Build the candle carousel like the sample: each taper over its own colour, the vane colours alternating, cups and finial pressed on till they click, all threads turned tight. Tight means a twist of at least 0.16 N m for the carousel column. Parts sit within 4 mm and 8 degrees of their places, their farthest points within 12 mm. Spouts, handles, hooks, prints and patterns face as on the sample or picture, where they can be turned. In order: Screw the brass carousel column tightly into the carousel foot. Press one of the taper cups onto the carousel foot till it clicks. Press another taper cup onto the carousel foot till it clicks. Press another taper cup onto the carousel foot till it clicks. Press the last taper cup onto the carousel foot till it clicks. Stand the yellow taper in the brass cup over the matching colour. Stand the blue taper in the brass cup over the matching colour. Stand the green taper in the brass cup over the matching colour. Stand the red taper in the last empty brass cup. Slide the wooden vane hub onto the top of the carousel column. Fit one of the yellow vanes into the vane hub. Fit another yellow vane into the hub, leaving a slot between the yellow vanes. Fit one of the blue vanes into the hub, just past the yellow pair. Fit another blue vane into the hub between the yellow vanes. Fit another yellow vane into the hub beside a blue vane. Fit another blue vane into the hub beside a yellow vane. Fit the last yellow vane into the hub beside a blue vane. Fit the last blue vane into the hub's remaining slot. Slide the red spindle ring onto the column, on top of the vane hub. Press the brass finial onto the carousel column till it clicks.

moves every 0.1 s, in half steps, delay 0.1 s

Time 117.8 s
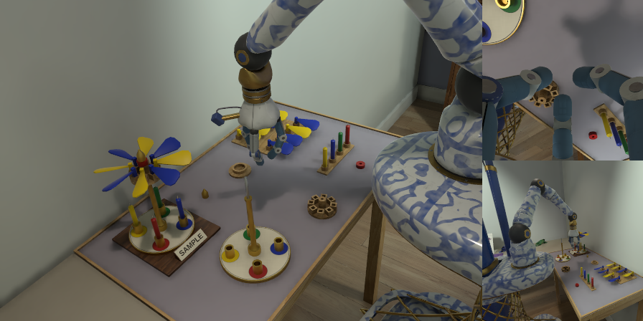C536 R499650462500600499532501595023t500481646i517510646m483510647e549533428

R599530578i500500501
R599528576
R600526574
R593524567
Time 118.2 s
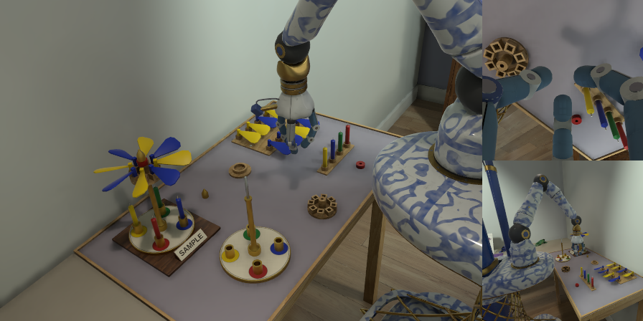C536 R520656479500600500532500595023t500481646i517510647m483510647e553530440

R578522557
R549522538500500500500
R524524518
R507516507
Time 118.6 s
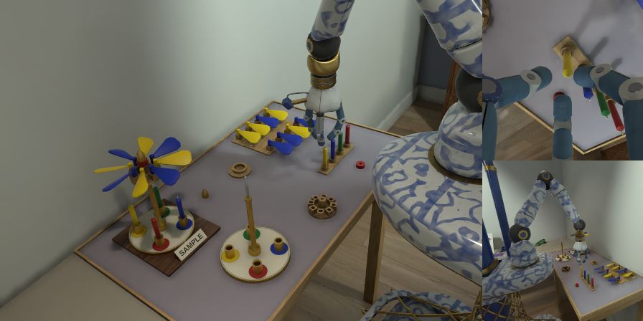C536 R537662491500600500532501595023t500481646i517510647m483510647e556531451

R501504503
hold
hold
R500526500
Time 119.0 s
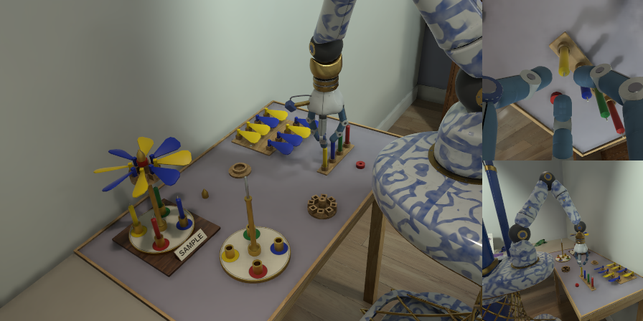C536 R538664492500600500532500595023t500481646i517510647m483510647e555532453

R499548502
R501550503
R500538500
R501520498
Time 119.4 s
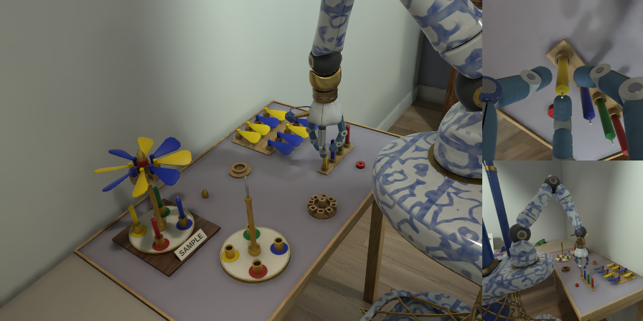C536 R538673493500600500532500595023t500481646i517510647m483510647e551536458

R500506500
hold
Rt500502500i497498500m503498500
Rt500504500i495497500m504497500
Rm505497500
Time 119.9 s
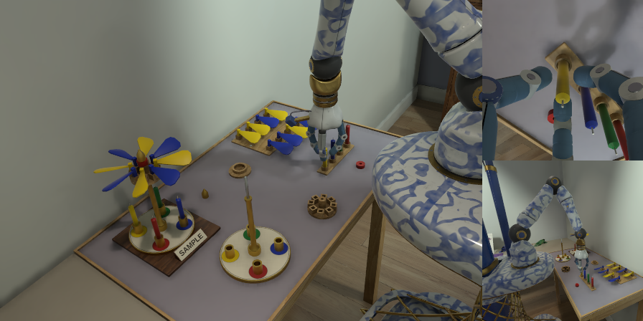C536 R538674493500600500532500595023t500481646i517510647m483510647e550538460

Rt500504501i495497500m505497500
Rt500504501i495497500m505497500
Rt500505500
Rt500503499i496497498m504498498
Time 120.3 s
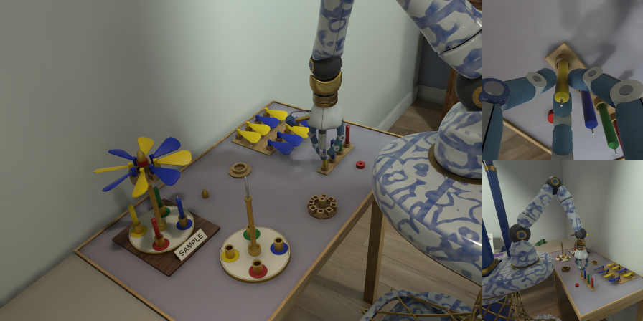C536 R538674493500600500532500595011t500486647i511507647m489506647e550538460

Rt500508495i489494493m511494493
Rt500512493i483490489m516491489
Rt500513493i483491489m516491489
Ri483491489m516491489
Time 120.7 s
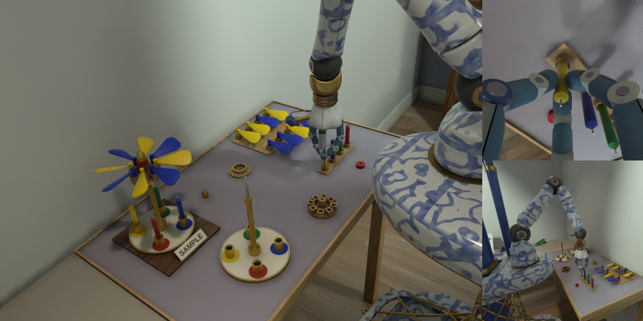C536 R538674493500600500532500595007t500487646i509505647m490505646e550538460

hold
Ri484490489
R500496500m516491490
R500480500t500513493
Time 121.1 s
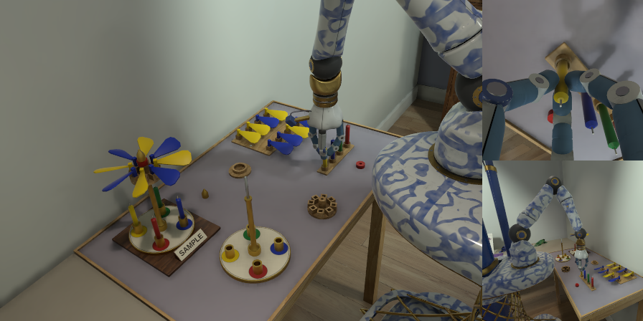C536 R538674493500600500532500595006t500488646i509505646m491505646e550538460

R501464498
R499460497
R494460491
R476458474
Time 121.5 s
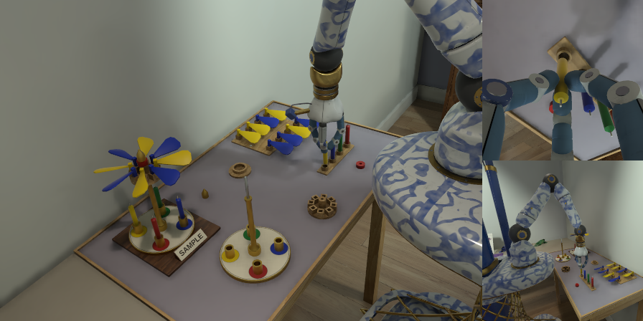C536 R538668492500600500532500595006t500488646i509505646m491505646e553534455

R457458452
R432458436
R415460426
R407466423e486500428
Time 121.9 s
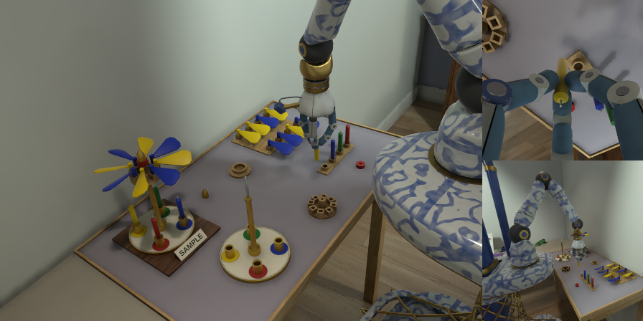C536 R528659483500600500532500595006t500488646i509505646m491505646e555530444

R404472421500498500500e481508435
R402478423501494498500
R402482423501488498500
R405486419498482499500
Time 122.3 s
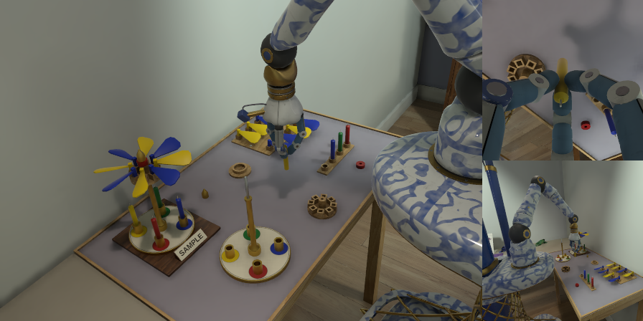C536 R507652466501600501530499595006t500488646i509505646m491505646e551531429

R408490414498476499500
R411494409499474497500
R416500406499474497500
R428510399498474499500
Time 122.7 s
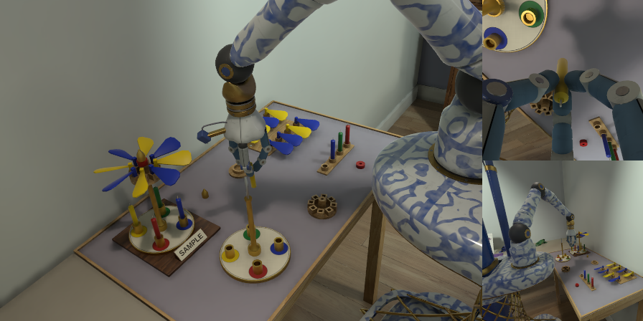C536 R487650448503600501514499599006t500488646i509505646m491505646e544538421

R445522398498474499500
R466536407498478499500
R484550427498482499500
R496550459
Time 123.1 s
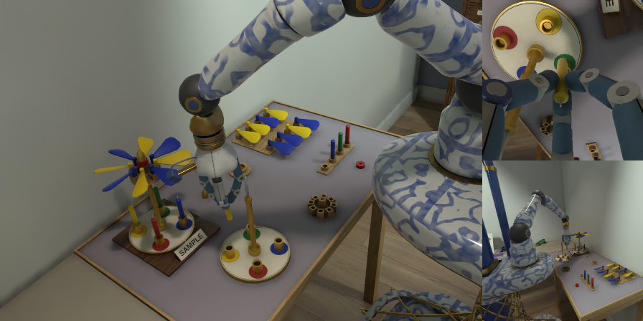C536 R475655426505600501495499600006t500488646i509505646m491505646e538546412

R501542481499496502500
R502522497499498502500
R502506501
hold
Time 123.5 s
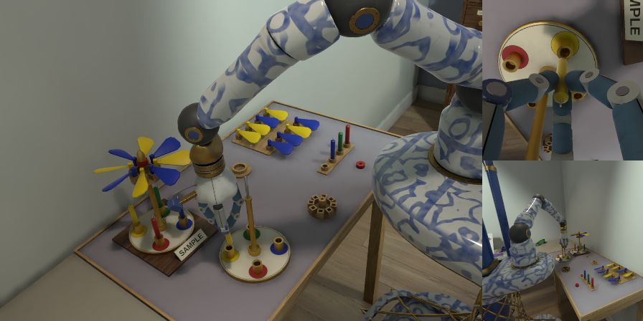C536 R474664420505600501490500600006t500488646i509505646m491505646e535551410

hold
R497506501
R494512498
R494512498
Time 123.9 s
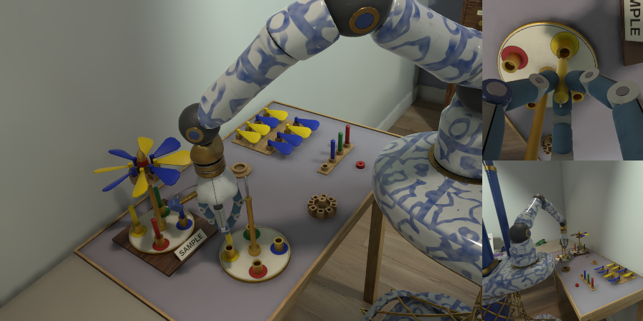C536 R474664420505600501490500600006t500488646i509505646m491505646e535551410

R496510499
R497510501
R499512502
R502514501
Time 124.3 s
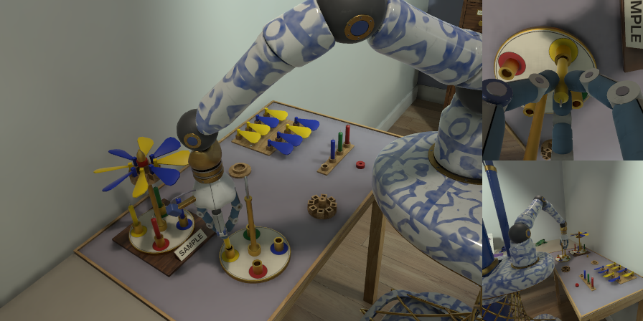C536 R473667420505600501490500600006t500488646i509505646m491505646e533553410

R503512502
hold
R502504501
hold
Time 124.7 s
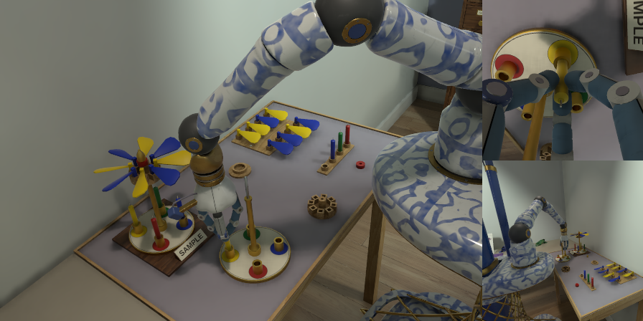C536 R473669420505600501490500599006t500488646i509505646m491505646e533554410

hold
R502508501
R503514502
R503518502
R502518501
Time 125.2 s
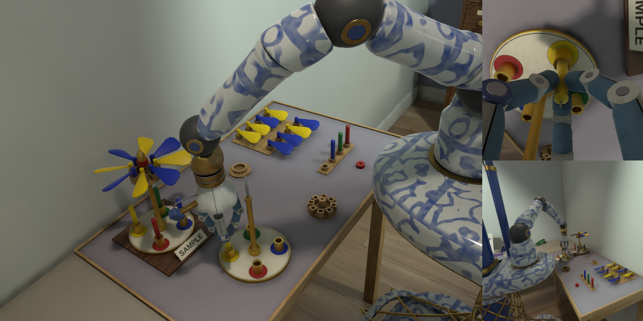C536 R473670420505600501490500599006t500488646i509505646m491505646e532555410

R502514501
hold
R503506499
R503502499t500509495i488492492m512493493
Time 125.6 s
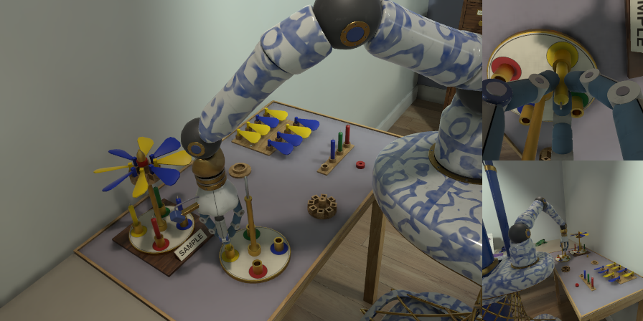C536 R474671420505600501490500599006t500488646i509505646m491505646e532556410

R500500500t500503499i496497498m504498498
R500500500t500499500i501500500m499500500
Rt500499500i501501500m499501500
Rt500498500i501501500m499501500
Rt500498500i502501500m498501500
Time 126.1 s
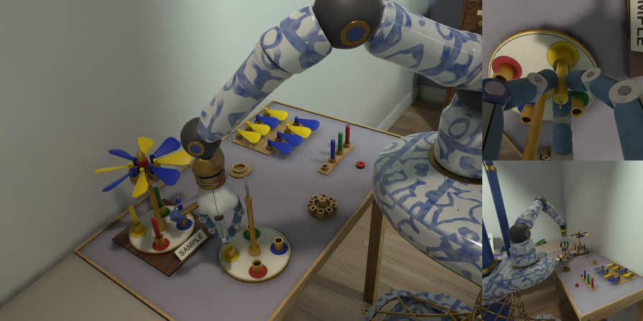C536 R474671420505600501490500600010t500486646i511506646m489506646e532555410

Rt500495500i506503500m495503500
Rt500495500i506503500m495503500
hold
R500494500m497502500
R500476500
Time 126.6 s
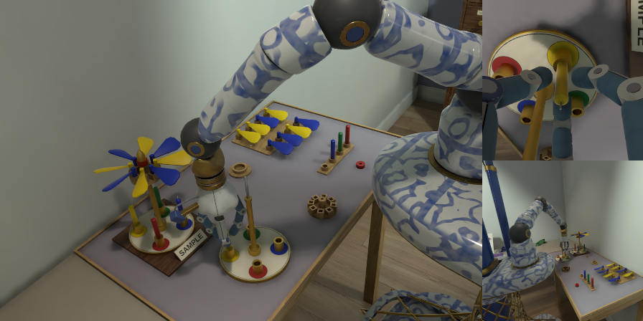C536 R474671420505600501490500600021t500481646i516509646m484509646e532555410

R501454503e518476495
R502428511
R503412521
R508422546
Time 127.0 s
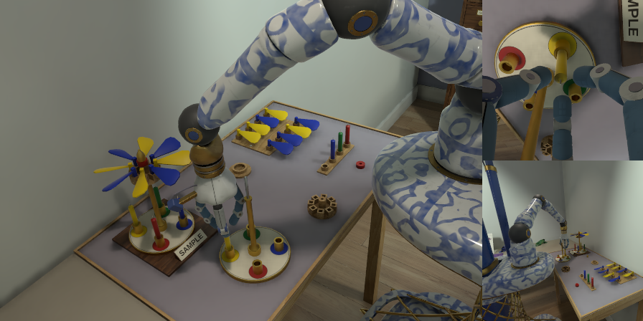C536 R474662421505600501490500600024t500480646i517510646m483510646e535550410

R517448569
R532476593
R549496607500496500500
R564510610498484499500
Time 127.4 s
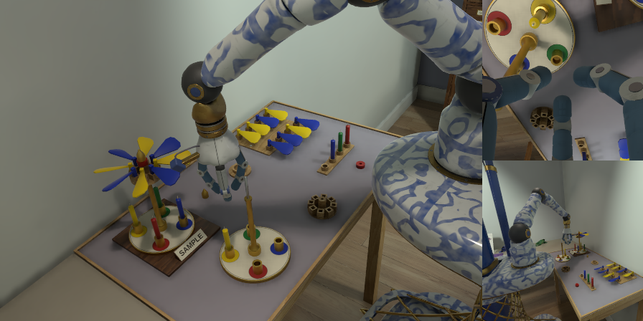C536 R478650435505600501490500600024t500480646i517510646m483510646e541542417

R574518605498472499500
R582520600499462502500
R588520595499454502500
R593518588499452502500
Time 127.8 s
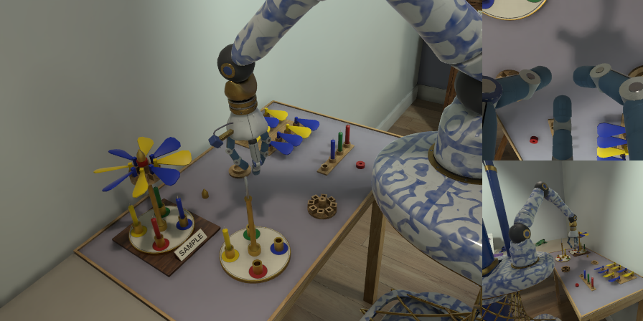C536 R493653459504600500471501596024t500480646i517510646m483510646e545536430

R598516584499452502500
R601512579499452502500
R605510580499450502500
R604508579499452502500
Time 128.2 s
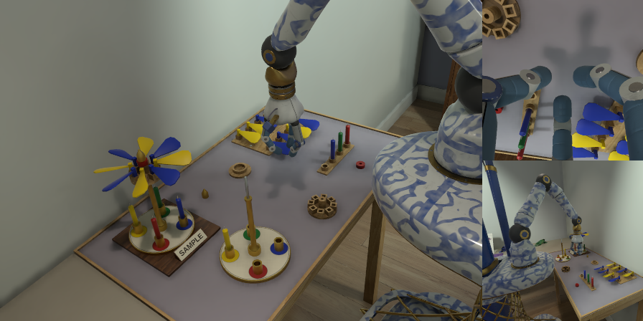C536 R514657477502600500439501580024t500480646i517510646m483510646e554531444

R600508577499454502500
R594512572500460500500
R581516566500470500500
R554522548500482500500e510510538
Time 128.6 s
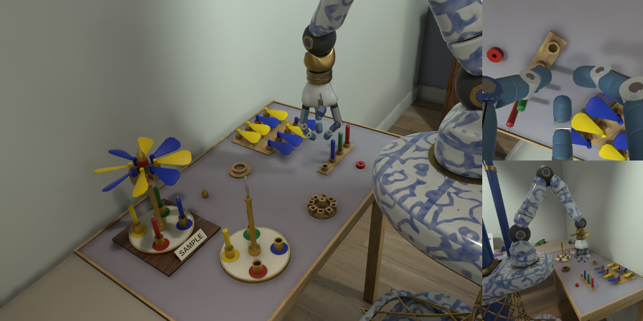C536 R536659494500600500416500555024t500480646i517510646m483510646e564528458

R527524528500492500500
R508516510
hold
hold
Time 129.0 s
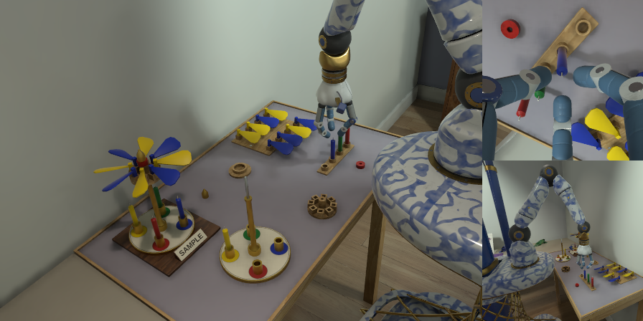C536 R544663501500600499412500547024t500480646i517510646m483510646e565531465

hold
R500526500
R502550501
R500552500
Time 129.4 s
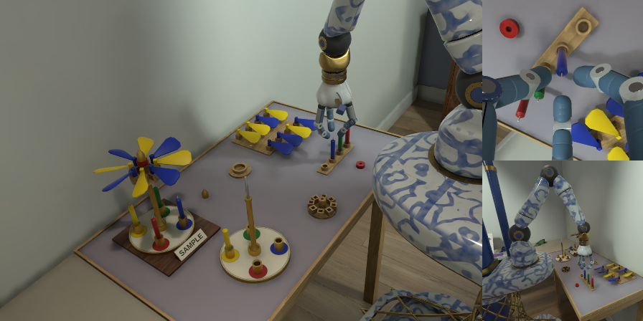C536 R544665501500600500412500548024t500480646i517510646m483510646e564532466

R500538500
R500520500
R500506500
hold
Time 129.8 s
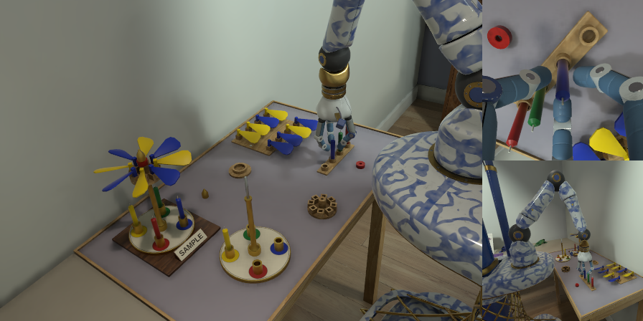C536 R544674501500600500412500548024t500480646i517510646m483510646e561537471

Rt500502500i498499500m502499500
Rt500504500i496498500m504498500
Rt500504500
Rt500504500i496498500m504498500
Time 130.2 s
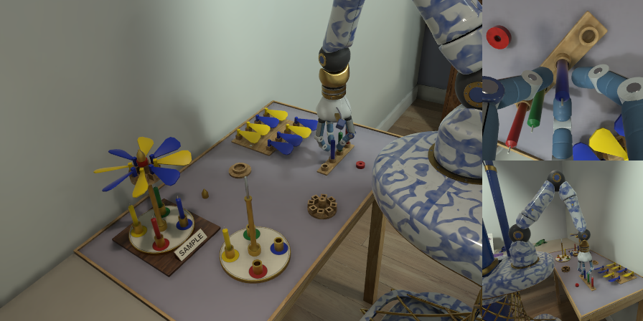C536 R544674501500600500412500548019t500483646i515509646m485509646e561537471

Rt500504500i496498500m504498500
Rt500504500i496498500m504498500
Rt500504500i496498500m504498500
Rt500502499i497498498m503498498
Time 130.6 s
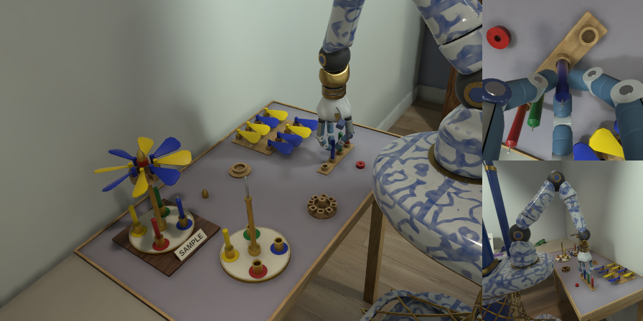C536 R544674501500600500412500548010t500487646i511507647m488507647e561537471

Rt500507496i490494494m509495494
Rt500512493i485491489m515491490
Rt500513493i484491489m516491490
Rt500512494i485491490
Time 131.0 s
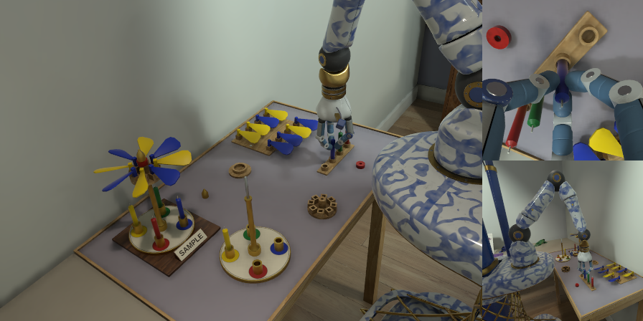C536 R544674501500600500412500548007t500488646i509505645m490506645e561537471

hold
hold
R500482500
R501464498
R499458497
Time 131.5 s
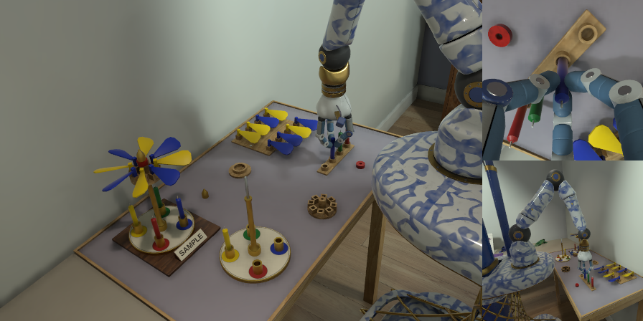C536 R544672501500600500412500548006t500489646i509505645m490506645e561536471

R494460494
R483460474500498500500
R471458449500494500500
R456460425500488500500
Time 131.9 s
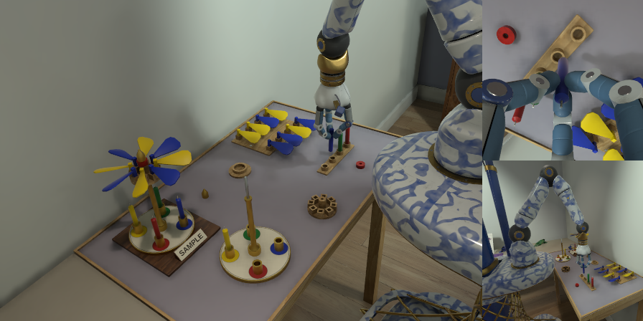C536 R542663497500600500411500547006t500489646i509505645m490506645e565530463

R447462407499484502500
R444470397501482503500
R443478395501482503500
R441486391498482503500
